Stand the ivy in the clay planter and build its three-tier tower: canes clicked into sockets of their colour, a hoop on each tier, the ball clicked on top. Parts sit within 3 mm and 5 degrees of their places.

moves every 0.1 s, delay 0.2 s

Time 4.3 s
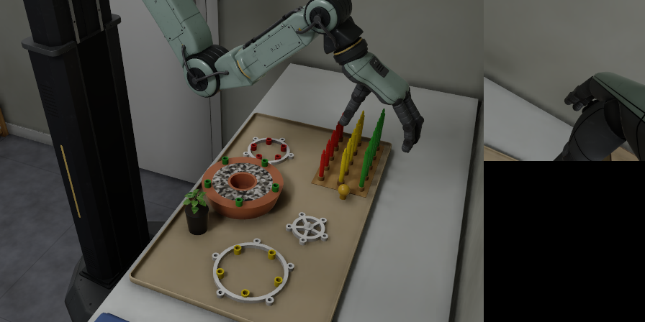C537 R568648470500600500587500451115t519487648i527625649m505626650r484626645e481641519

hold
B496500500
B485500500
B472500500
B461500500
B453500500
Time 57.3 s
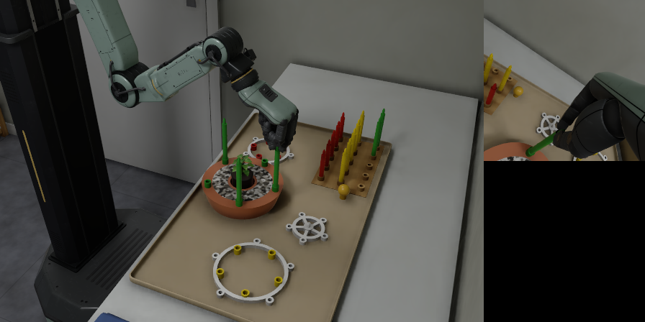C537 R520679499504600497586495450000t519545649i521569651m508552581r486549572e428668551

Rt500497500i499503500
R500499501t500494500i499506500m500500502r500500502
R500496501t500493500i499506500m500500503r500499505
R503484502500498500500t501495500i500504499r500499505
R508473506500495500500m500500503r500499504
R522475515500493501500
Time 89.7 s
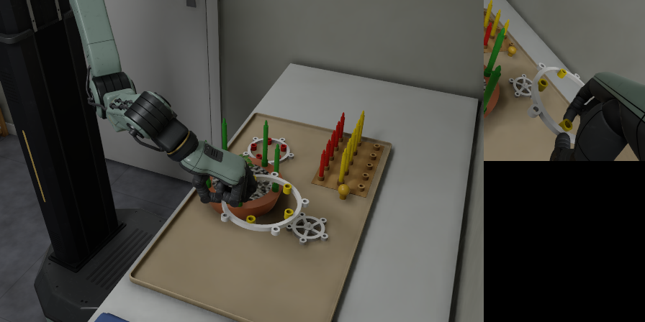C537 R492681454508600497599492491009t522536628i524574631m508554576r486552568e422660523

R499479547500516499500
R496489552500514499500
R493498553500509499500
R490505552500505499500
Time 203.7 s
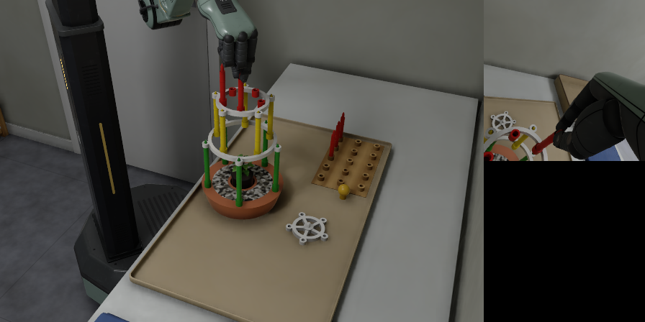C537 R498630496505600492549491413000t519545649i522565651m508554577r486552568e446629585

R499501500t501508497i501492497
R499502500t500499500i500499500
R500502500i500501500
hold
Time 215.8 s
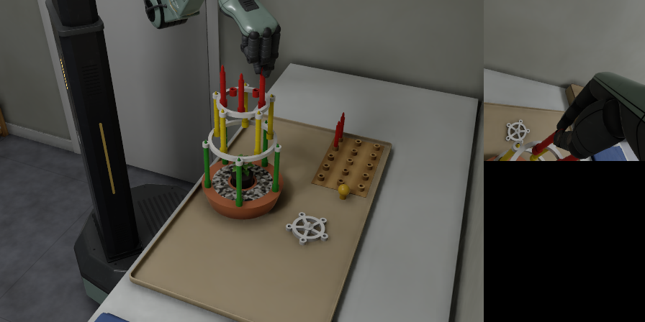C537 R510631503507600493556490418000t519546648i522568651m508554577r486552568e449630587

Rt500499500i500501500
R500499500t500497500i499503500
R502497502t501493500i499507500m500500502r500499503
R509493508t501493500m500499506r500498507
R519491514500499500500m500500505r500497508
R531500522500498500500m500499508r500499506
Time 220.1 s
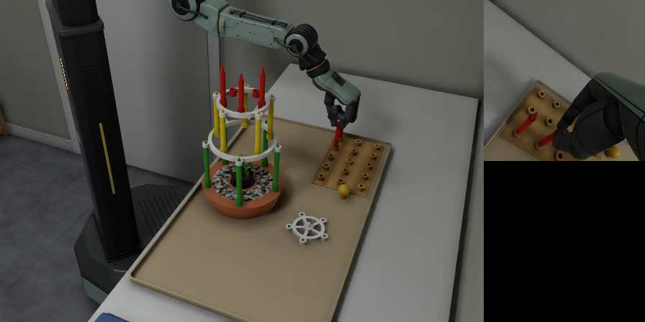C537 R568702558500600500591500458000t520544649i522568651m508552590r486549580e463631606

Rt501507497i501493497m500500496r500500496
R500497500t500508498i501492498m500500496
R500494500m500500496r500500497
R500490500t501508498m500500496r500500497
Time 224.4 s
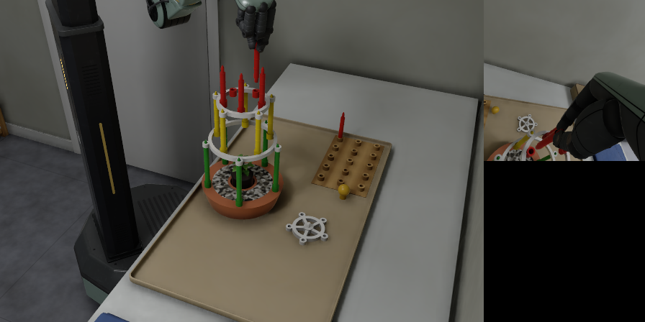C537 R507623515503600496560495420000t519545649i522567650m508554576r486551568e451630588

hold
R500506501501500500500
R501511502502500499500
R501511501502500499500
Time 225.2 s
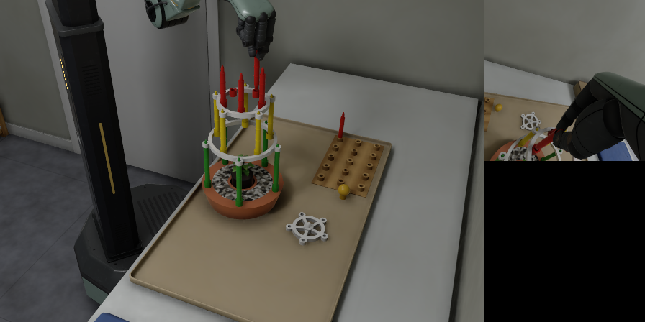C537 R507628516503600498560496420000t519545649i522567650m508554576r486551568e449631590

hold
hold
R500505500t502512496i502489496
R499510500t503515495i503485495
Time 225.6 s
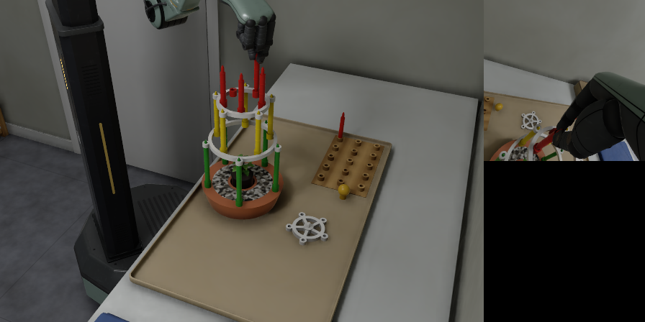C537 R507629516503600498560496420000t520545649i522567650m508554576r486551568e449631591

R499510500
R500510500t502515495i502485494
R500514501
R500517501
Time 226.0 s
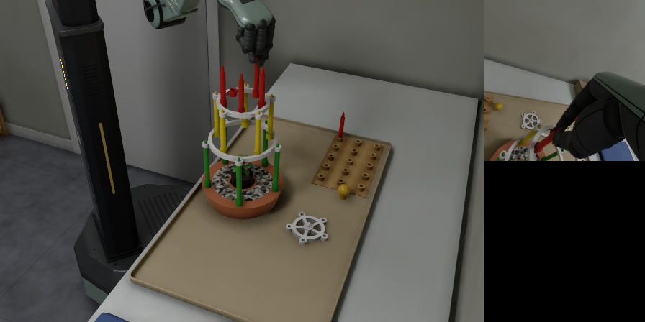C537 R507632516504600497559495420000t520546648i523567650m508554576r486551568e448632592

hold
hold
R501510499
R501504499
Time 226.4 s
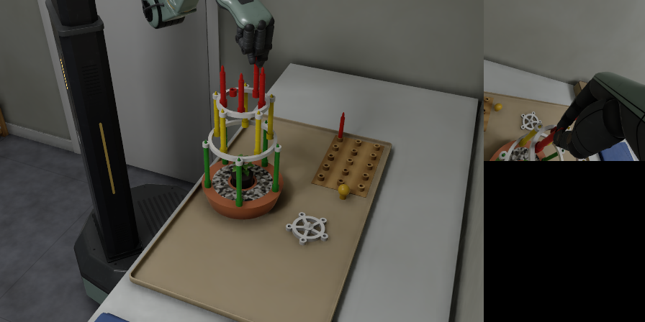C537 R507632516505600496559494420000t520547648i522567650m508554576r486551568e447632593

R501500499
R500496500
R500496500
Rt501510497i502489497
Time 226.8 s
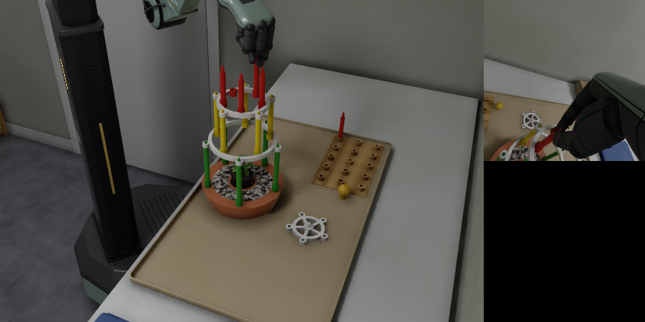C537 R507632516504600498560496420000t520546648i522567650m508554576r486551568e448632592

Rt500508498i501492498
R500499501
Rt501509497
hold
Rt501506498i501493498
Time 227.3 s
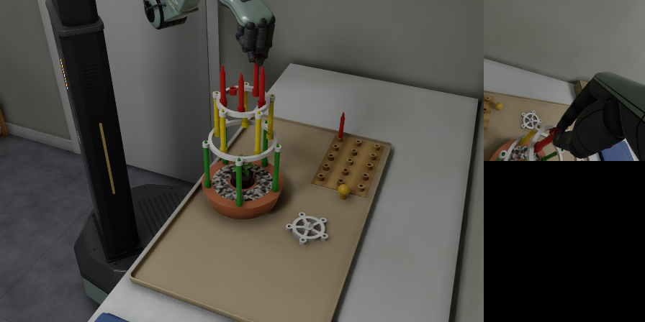C537 R507631516503600498560496420000t519546649i522567651m508554576r486551568e448632592

R500501500t500502499i500498499
R500502500t500499500i500501500
R500502500
Ri500501500
Rt500499500i500501500
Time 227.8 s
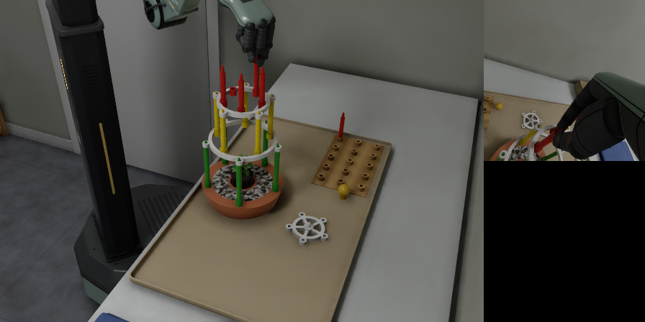C537 R507631516503600498560496420000t519544649i522568651m508554576r486551568e448632592

Rt500497500i499503500
R500499500t500493500i499506500m500498503r500499503
R501497501t500493500i499507500m500499504r500498507
R509497508500498500500m500499509r500497508
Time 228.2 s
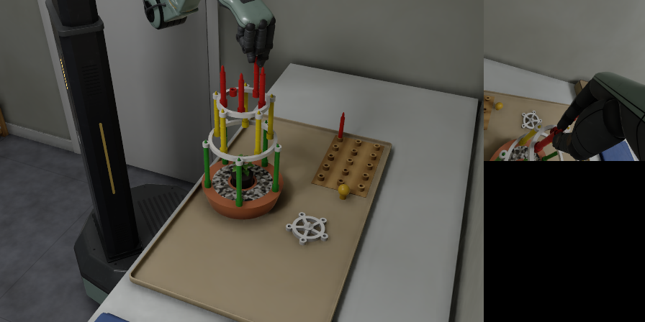C537 R507631516503600498560496420000t519543649i521569651m508554576r486551568e448632592

R518499516500496500500t501499500m500501506r500499506
R526508523500495501500m500500503r500499505
R532519527500493501500m500500503r500500503
R534525528500493500500r500500502
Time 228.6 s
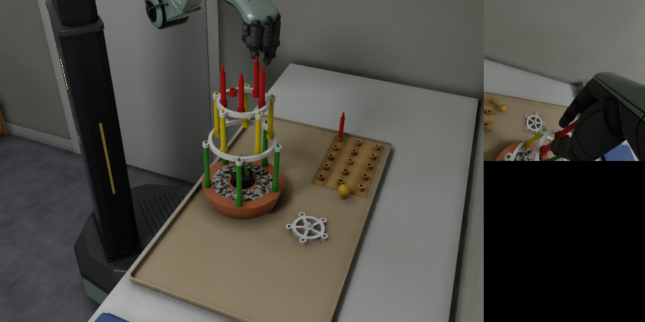C537 R511630519503600498562496422009t519536649i521576651m508553584r486548576e449632593

R534526528500493500500
R533527528501493500500m500500503
R534526528501493500500
R534526527500493499500
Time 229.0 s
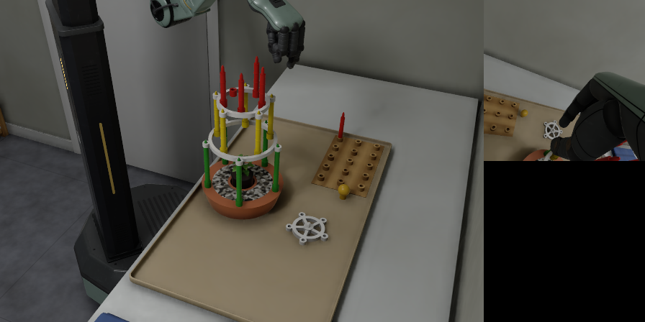C537 R526640531502600498570497428009t520537649i521576651m508553587r486548579e451634600

R533527527500493499500
R533527528500493500500
R533526528500493500500
R534526527500493500500
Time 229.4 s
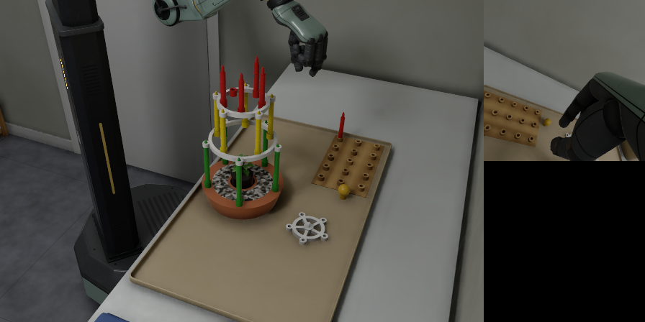C537 R541652544501600499577498436009t520537649i521576651m508553589r486548579e452635606

R534526527501493499500
R533527527501493499500
R532528526500492500500
R530531523500492500500
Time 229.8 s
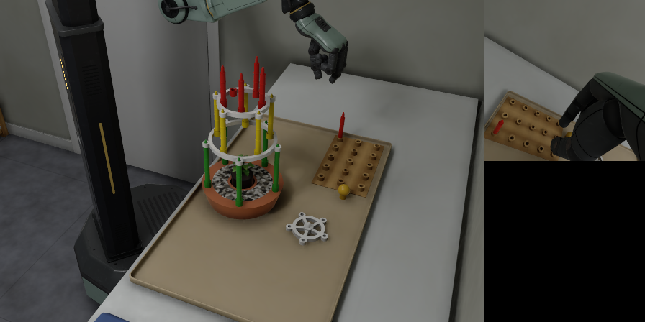C537 R556664557500600499584499445009t520537649i521576651m508553589r486548579e456634609

R526536520500492499500
R519541515500493499500
R513542510501493499500
R507535505501494499500
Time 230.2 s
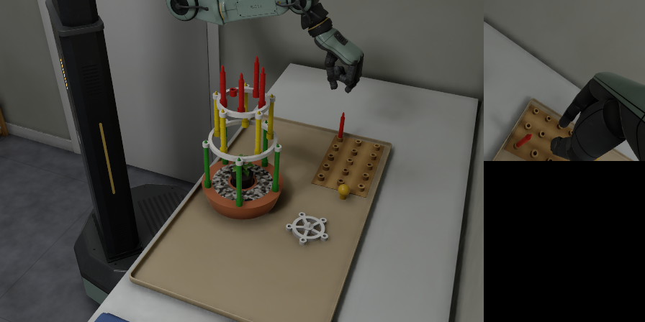C537 R569679567499600499590500456009t520537649i521576651m508553589r486548579e462633610

R502526501500496499500
R500514499
hold
R500500500500500500500
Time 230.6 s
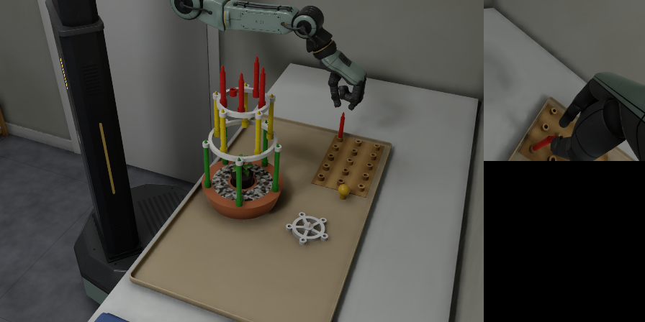C537 R573695570499600500593501464009t520537649i521576651m508553589r486548579e464632610

hold
R500501500
R500506500
R500512500t500502500i501497500
R500513499t500504499i501495499
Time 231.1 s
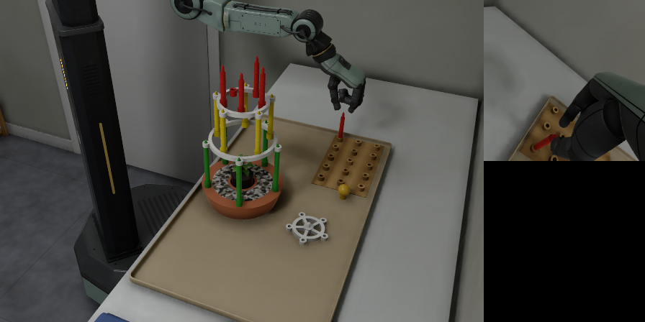C537 R573696570500600500593500465009t520537649i521576651m508553589r486548579e464631610

R500511499t500502500i500498500
R500506500
hold
hold
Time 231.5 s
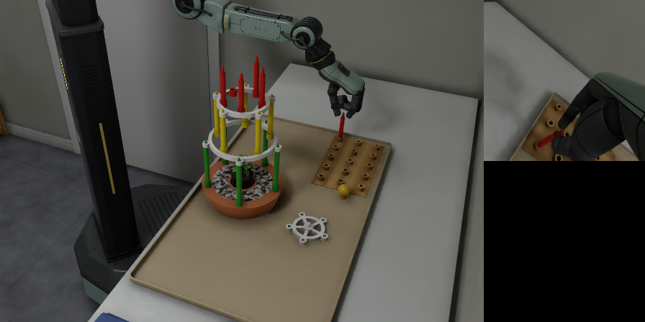C537 R573701570500600500593501464004t520540648i521573650m508553589r486548579e465631609

Rt500502500i501497500
R500500500t500505500i501493500
hold
Rt500505500i501493500
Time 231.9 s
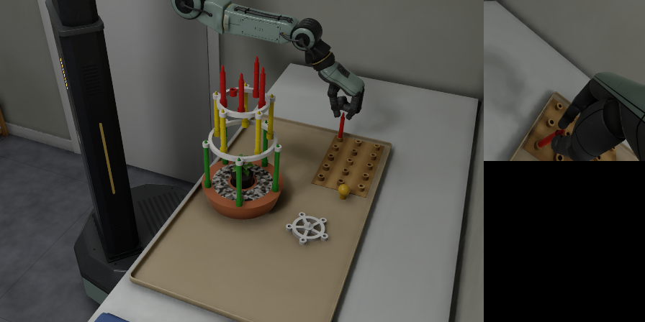C537 R573702570500600500593500464003t520540649i521572651m508553589r486548579e465631609

Rt500505500i501494500
Rt500503499i501495498
Rt500507497i501492496m500500497r500500497
Rt501509497m500499496r500500496
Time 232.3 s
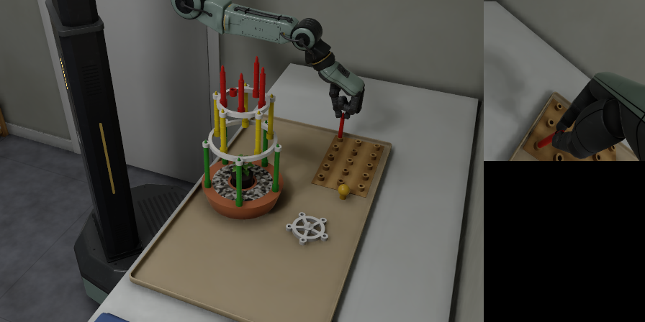C537 R573702570500600500593500464000t520544650i522566651m508553589r486548579e465631609

Rt501510497m500500496
R500497500t501508498m500500496r500500497
R500493500m500500496r500500497
R500490500
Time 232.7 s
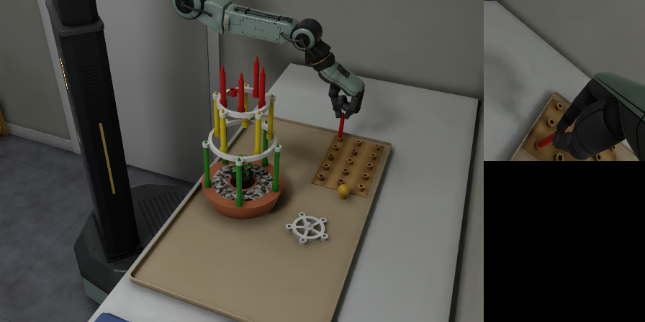C537 R573702570500600500593500464000t520545649i522566650m508553585r486549576e465631609

R499488501m500500496r500501497
R500484500
R500482500m500500496r500501497
R500488500
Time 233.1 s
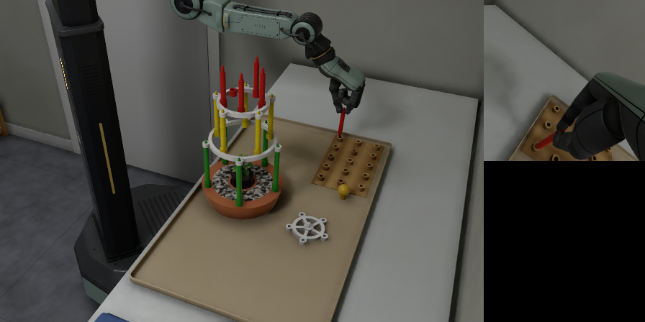C537 R573697570500600500593500464000t520545649i522566650m508553580r486549572e464631610

Rm500501498r500501497
hold
hold
R498484499500502500500
R494467498500505500500
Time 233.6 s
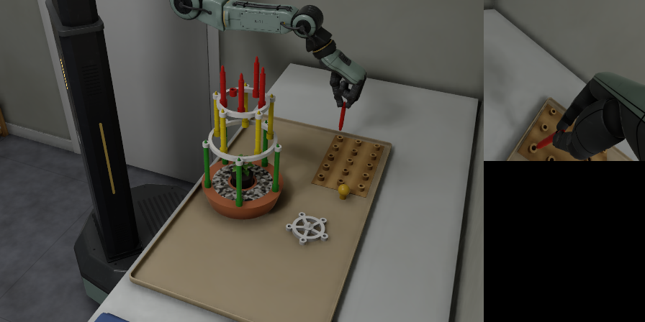C537 R573693570500600500593500464000t520545649i522566650m508553577r486551568e464632610

R486459495500506500500
R477457492500507500500
R469459487500507500500
R462463484500507501500
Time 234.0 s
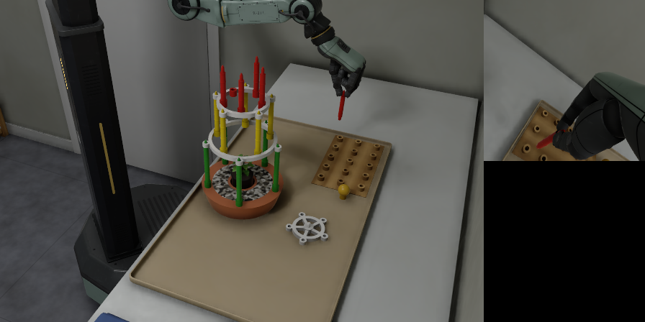C537 R570681569500600500591500459000t520545649i522566650m508554577r486551568e461633611

R459467483500507501500
R458469483500507501500
R458470483500507501500
R458470483500507501500
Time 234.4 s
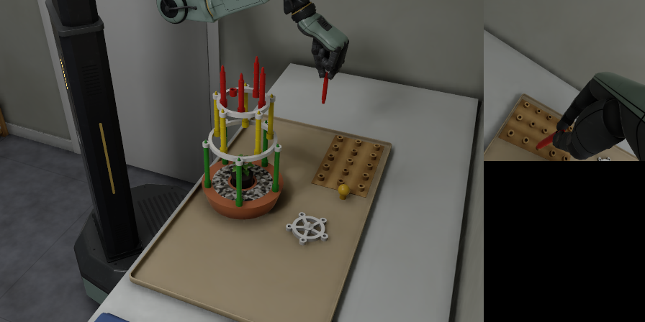C537 R554664563501600500586499449000t520545649i522566650m508554577r486551568e453636612

R457470483500507501500
R458469483500507501500
R458469482500507501500
R458470481500507501500
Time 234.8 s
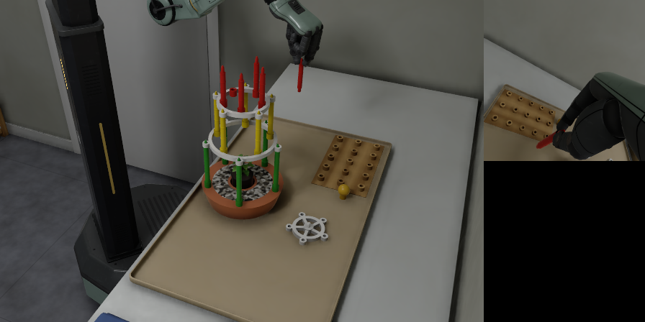C537 R535650555501600499580499440000t520545649i522566650m508554577r486551568e447637612

R459470480500507501500
R460469478500507501500
R463469474500507501500
R466469470499507501500
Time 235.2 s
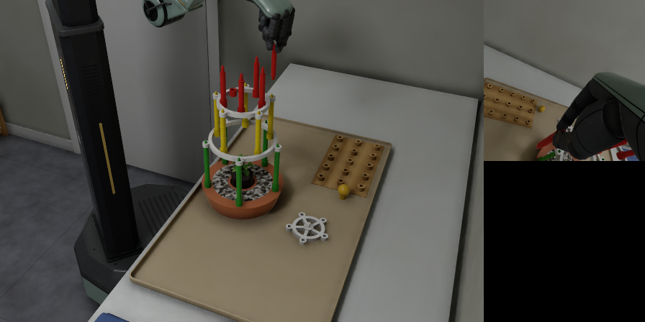C537 R517637547502600499573498432000t520545649i522566650m508554577r486551568e444637608

R470469465499507501500
R474472461500508501500
R478481458500509501500
R481492459500509501500
